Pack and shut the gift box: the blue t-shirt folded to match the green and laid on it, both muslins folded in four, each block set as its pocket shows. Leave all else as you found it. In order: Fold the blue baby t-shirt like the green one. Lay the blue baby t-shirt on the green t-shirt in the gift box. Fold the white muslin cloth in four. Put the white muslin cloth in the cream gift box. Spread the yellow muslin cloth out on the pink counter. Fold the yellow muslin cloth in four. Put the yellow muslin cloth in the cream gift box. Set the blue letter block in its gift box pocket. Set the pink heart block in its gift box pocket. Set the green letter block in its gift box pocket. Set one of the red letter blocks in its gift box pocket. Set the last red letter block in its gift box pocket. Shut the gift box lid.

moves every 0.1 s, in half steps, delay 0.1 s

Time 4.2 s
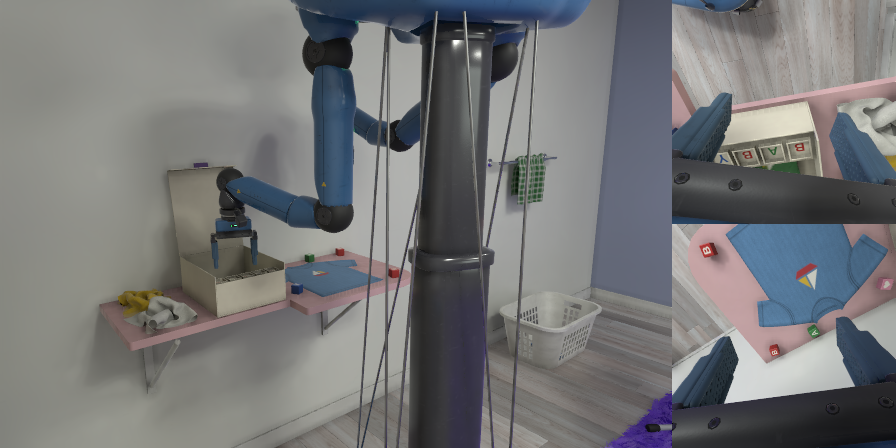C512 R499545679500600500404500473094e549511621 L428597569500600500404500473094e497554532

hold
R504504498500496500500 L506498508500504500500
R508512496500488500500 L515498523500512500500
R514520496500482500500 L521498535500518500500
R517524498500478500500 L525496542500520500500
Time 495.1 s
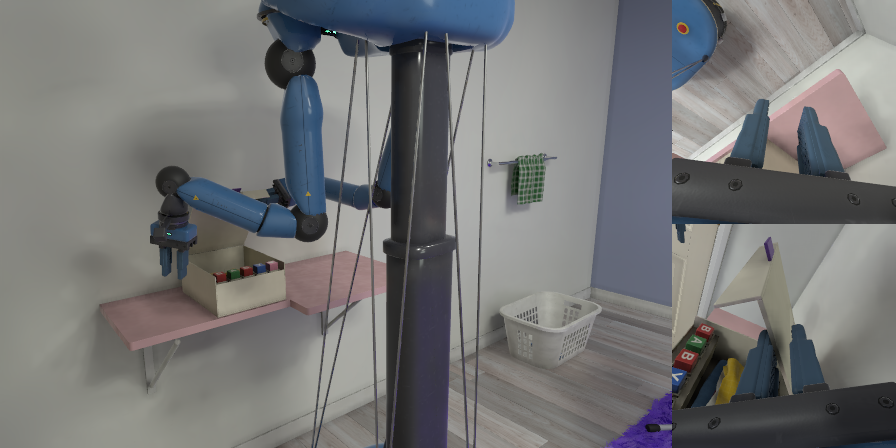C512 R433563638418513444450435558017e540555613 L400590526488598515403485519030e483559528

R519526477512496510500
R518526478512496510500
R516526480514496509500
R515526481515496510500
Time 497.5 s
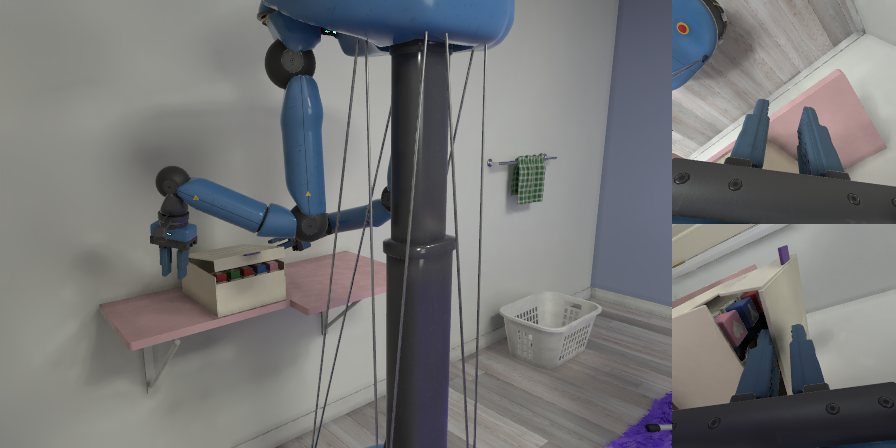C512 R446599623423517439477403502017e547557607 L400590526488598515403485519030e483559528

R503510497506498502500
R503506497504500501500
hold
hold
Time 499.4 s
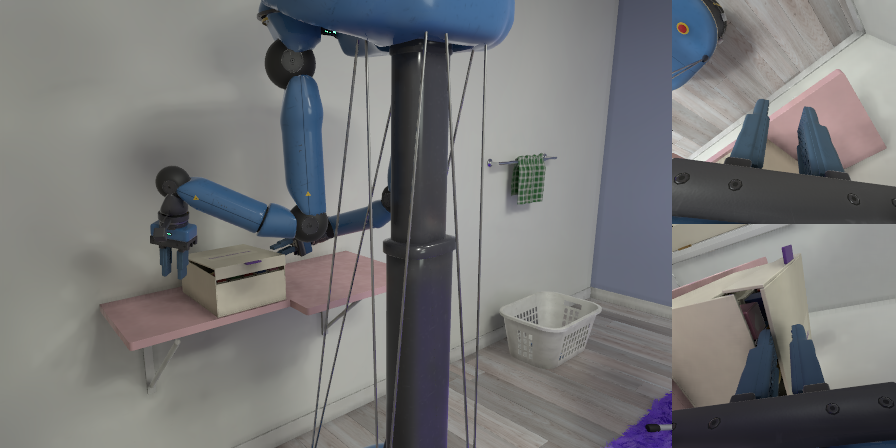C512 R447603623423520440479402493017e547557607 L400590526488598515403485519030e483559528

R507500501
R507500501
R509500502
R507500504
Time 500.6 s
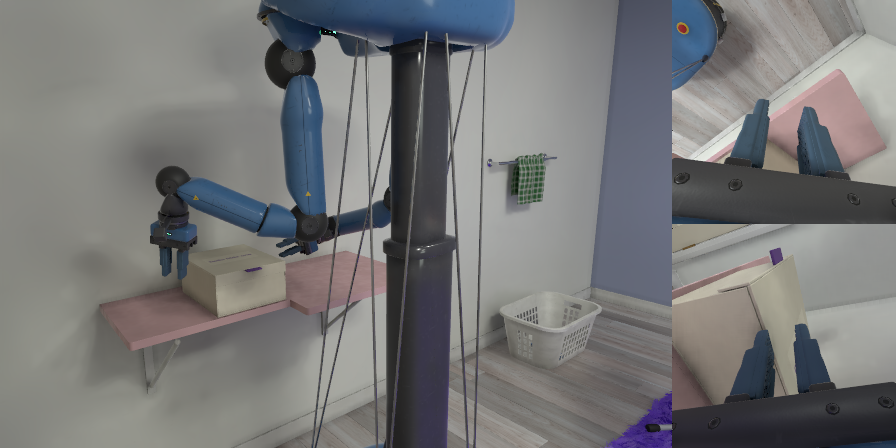C512 R453603627423521440479403493023e549558607 L400590526488598515403485519030e483559528

R524494515
R523494513500500500504
R520496511
R516498508
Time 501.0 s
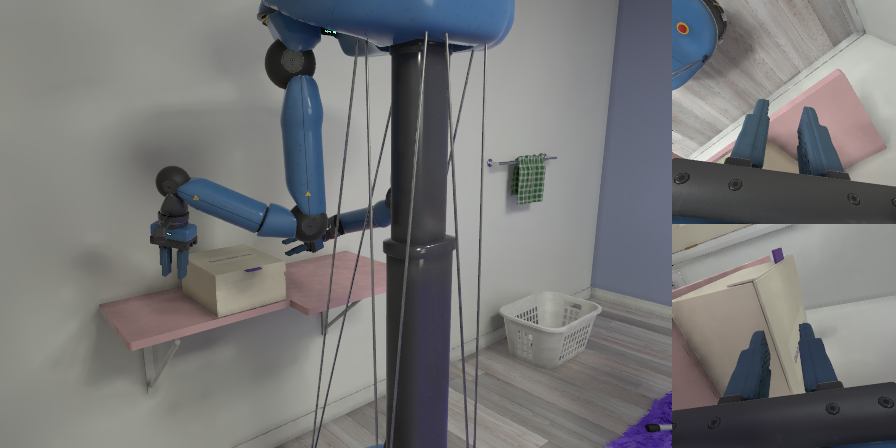C512 R457601630423521440479403493030e550558606 L400590526488598515403485519030e483559528

hold
hold
R501500498
hold
hold
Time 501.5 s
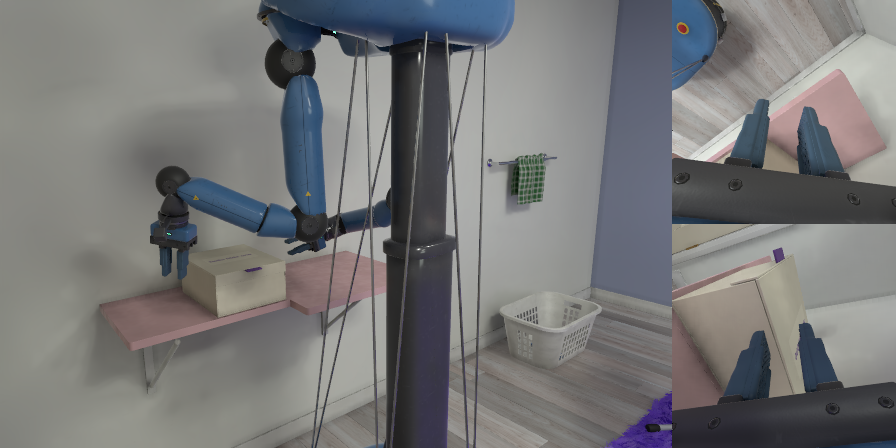C512 R458601631423521440479403493030e551558607 L400590526488598515403485519030e483559528

hold
R501500498
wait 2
R509496502501500498506 L501500498500500500506
R516492505503500497511 L501500498500500500511
R521488509504500495500
R525486510504498495517 L503502497500500500513
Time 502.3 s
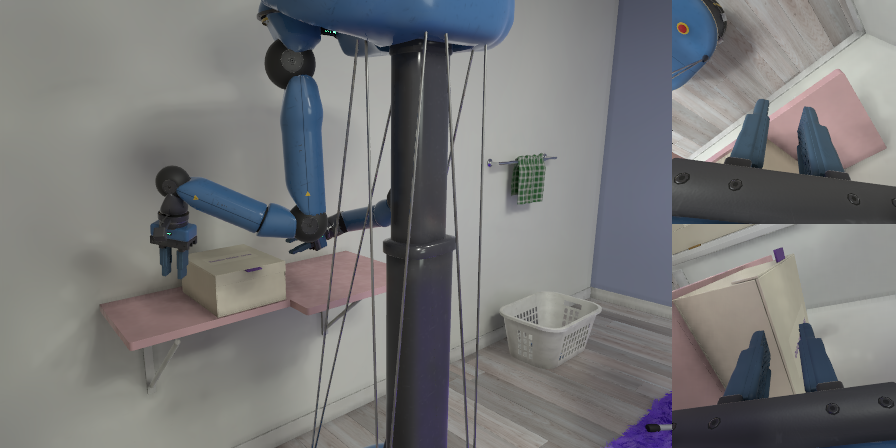C512 R460600632423523440477403492034e552558606 L400590526488598515403485519040e483559528

R528486510505498494500
R530484511505500494506 L503500497500500500505
R531482513505500494500
R533482514506500492505 L501500498500500500506
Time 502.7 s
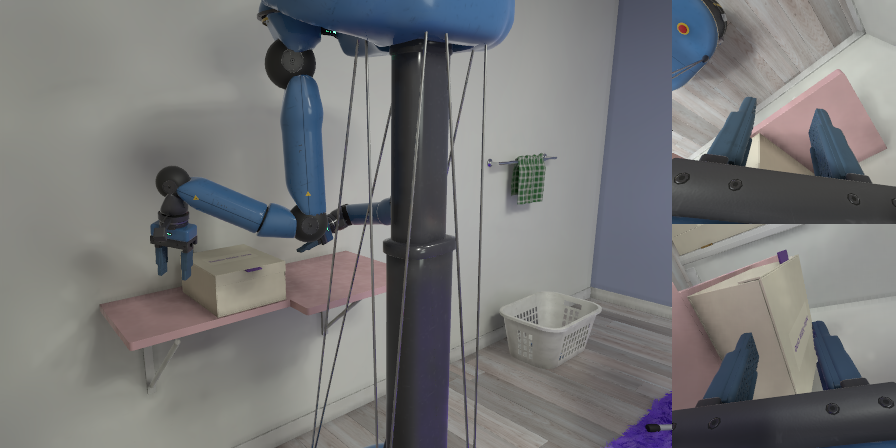C512 R466597635425529441473405488053e554558603 L400590526488598515403485519052e483559528

R533482514506500492500 L501502498
R533482514505500494506 L503502497500500500506
R533480514505500494500
R531482513506500492505 L501500498502500501505
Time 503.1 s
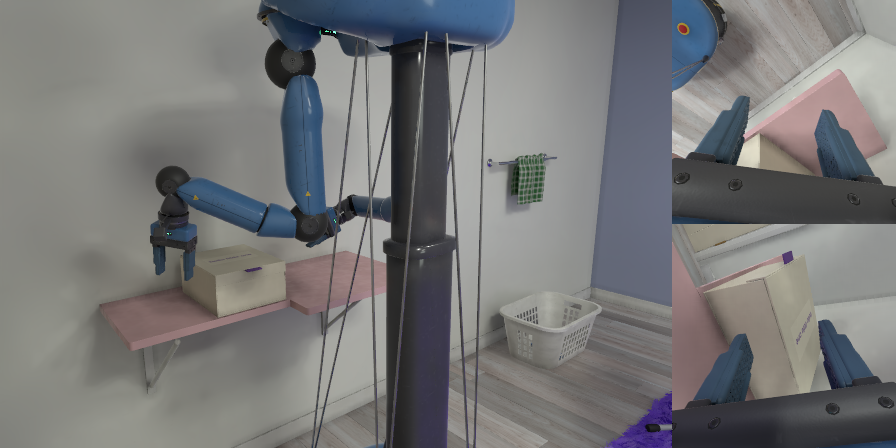C512 R473593639426536443467407484064e556559602 L400590526488598515403485519064e483559528

R528482513506500492500
R528484513505498494506 L501500498500500500506
R527486512504498495500
R524488509504500495505 L503502497500500500505
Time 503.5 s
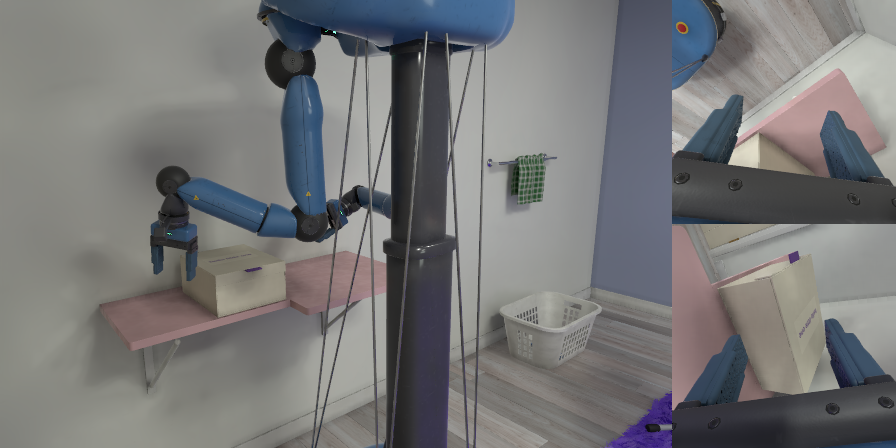C512 R479589642429542444462410480075e557559601 L400590526488598515403485519075e483559528

R521488506504500495500
R516490505503500497500
R509496502501500498500
hold
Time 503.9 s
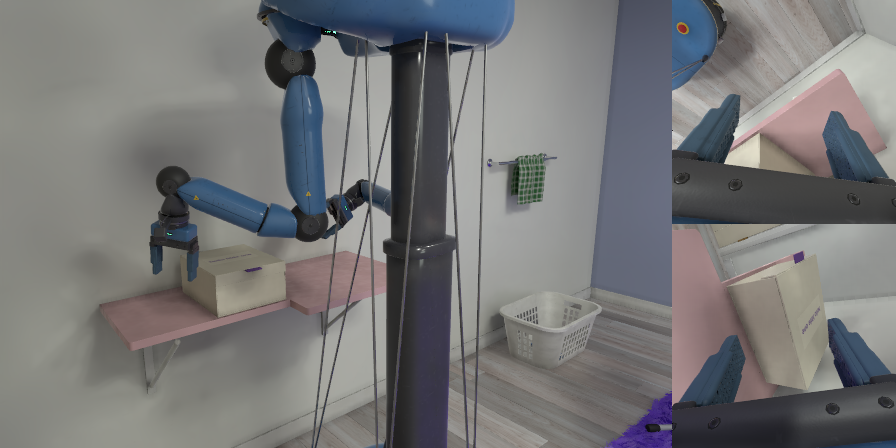C512 R483586644430545445460411478080e557559601 L400590526488598515403485519080e483559528

hold
hold
hold
L501500498
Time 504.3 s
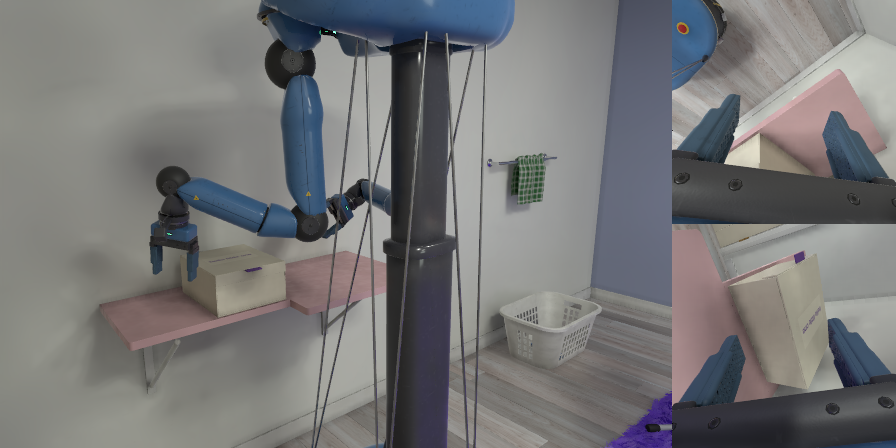C512 R483587644430545445460411478080e557559601 L400590526488598515403485519080e483559528

hold
hold
hold
hold
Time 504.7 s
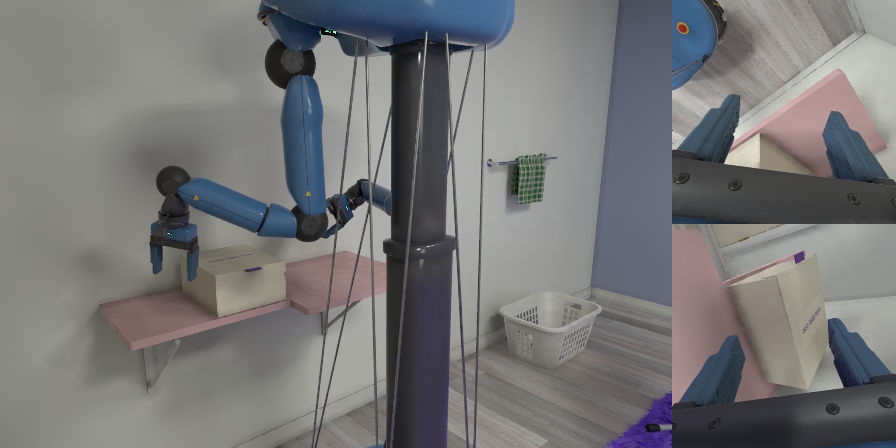C512 R483587644430545445460411478080e557559601 L400590526488598515403485519080e483559528

done
